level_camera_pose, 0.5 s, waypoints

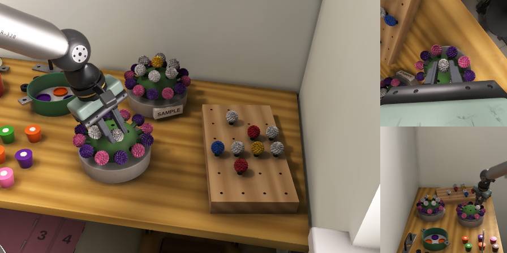R -136 602 725, 32 95 8, -69 29 -67, 24. Camera 736, 3 62 78, 100 -4 0
R466650431532595508431529433024

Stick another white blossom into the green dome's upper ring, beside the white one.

R465654434531595509432529433019
